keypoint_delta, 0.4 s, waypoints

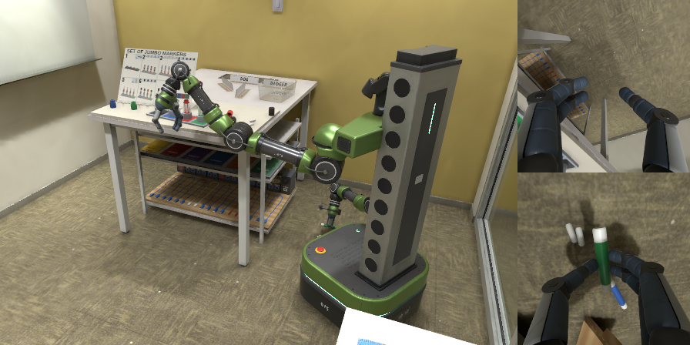R 445 1367 2030, -6 99 15, 31 -12 94, 12, tips 0 -15 145, 12 14 147, -12 14 146. L -360 600 1584, 0 100 0, -80 0 -60, 44, tips 0 31 145, 12 -30 146, -12 -30 146. Base. Camera 1437, 1 45 89, 100 -2 0

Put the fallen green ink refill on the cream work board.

R506430520469470599453458573t500508497i500493498m500494498 L500500500504500503497500498t500500500i500501500m500500500 B500500500
